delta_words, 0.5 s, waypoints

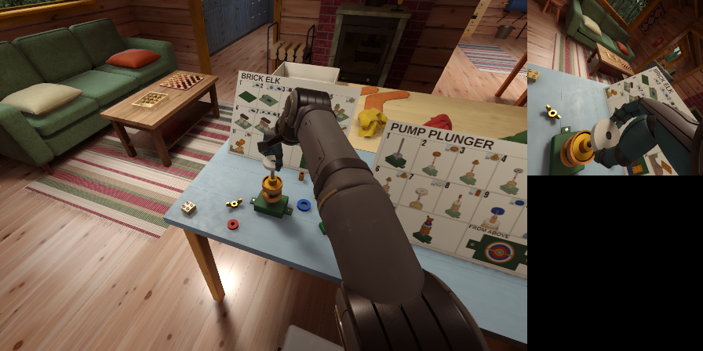R 25 374 447, 0 100 0, -34 0 94, 43, tips 13 9 105, 20 65 105, 5 65 105. Base. Head 22 44. Camera 1342, 0 69 72, 100 0 0

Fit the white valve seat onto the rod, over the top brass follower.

R down 32 close 14t500511499i499494499m500494499 B500500500 E500500
